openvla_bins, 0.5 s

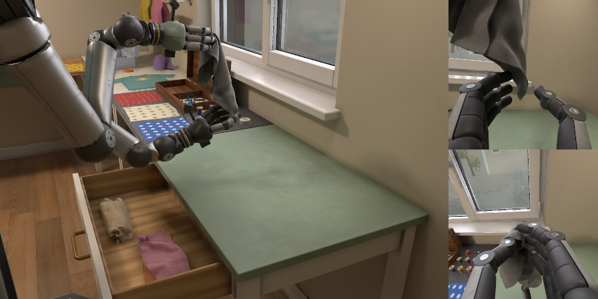R -47 -318 1171, 86 -7 51, 50 34 -80, 0, tips 0 -10 145, 23 -1 145, 0 7 149, -23 -2 146. L 26 -109 1249, 88 -46 11, 30 37 -88, 34, tips 0 27 145, 23 -25 146, 0 -25 146, -23 -25 146. Base. Camera 1327, -1 -92 -39

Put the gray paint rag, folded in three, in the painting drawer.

128 128 128 128 128 128 0 128 128 128 128 128 128 128 128 128 128 128 128 128 128 128 128 128 128 39 128 123 128 128 133 128 128 133 128 128 134 128 128 128 128
